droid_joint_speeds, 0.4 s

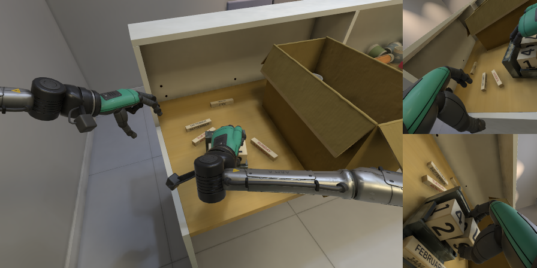R joints 88 11 -100 102 9 -94 70, 541 54 84, 50 -37 -79, 86 36 37, 46, tips 15 16 124, 23 77 125, 6 77 125, -10 43 56, -22 41 51. L joints 0 117 -10 118 -6 6 107, 530 303 152, 30 -16 -94, -81 48 -34, 76, tips 15 -1 125, 24 -92 126, 6 -92 126, -10 -40 66, -21 -39 59. Torso joints 182. Base. Head 16 31. Camera 175 25 482, 70 23 -68, 27 -96 -5

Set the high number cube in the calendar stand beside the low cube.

[0.01, -0.01, -0.05, -0.01, 0.01, 0.02, 0.05, 0.67, 0.000, 0.000, 0.000, 0.000, 0.000, 0.000, 0.000, 0.000, 0.000, 0.000, 0.000, 0.000, 0.000, 0.000, 0.000, 0.02, 0.01, -0.01, 0.00, 0.00, 0.00, 0.00, 0.21, 0.000, 0.000, 0.000, 0.000, 0.000, 0.000, 0.000, 0.000, 0.000, 0.000, 0.000, 0.000, 0.000, 0.000, 0.000, -0.002, 0.000, 0.000, 0.000, 0.00, 0.00]
